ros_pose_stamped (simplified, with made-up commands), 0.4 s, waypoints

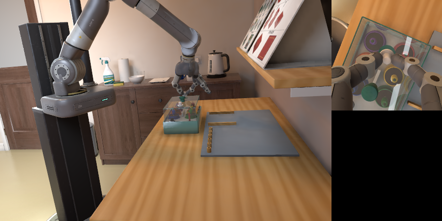R 336 455 160, -37 21 -91, 61 79 -6, 12, tips 0 -18 176, 30 116 164, 0 17 178, -30 118 163. Base. Camera 1184 -564 422, -67 69 -26, 73 68 -9
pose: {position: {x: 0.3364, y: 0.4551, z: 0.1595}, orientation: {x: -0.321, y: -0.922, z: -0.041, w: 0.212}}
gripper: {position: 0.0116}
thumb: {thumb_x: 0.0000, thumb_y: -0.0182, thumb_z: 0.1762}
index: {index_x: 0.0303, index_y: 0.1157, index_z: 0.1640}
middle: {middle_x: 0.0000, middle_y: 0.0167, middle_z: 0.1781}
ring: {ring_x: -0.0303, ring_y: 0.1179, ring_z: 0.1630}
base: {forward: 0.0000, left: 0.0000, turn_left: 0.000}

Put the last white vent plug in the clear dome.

pose: {position: {x: 0.3289, y: 0.4589, z: 0.1697}, orientation: {x: -0.328, y: -0.942, z: -0.024, w: 0.071}}
gripper: {position: 0.0000}
thumb: {thumb_x: 0.0000, thumb_y: -0.0170, thumb_z: 0.1758}
index: {index_x: 0.0303, index_y: 0.1156, index_z: 0.1642}
middle: {middle_x: 0.0000, middle_y: 0.0146, middle_z: 0.1779}
ring: {ring_x: -0.0303, ring_y: 0.1204, ring_z: 0.1607}
base: {forward: 0.0000, left: 0.0000, turn_left: 0.001}
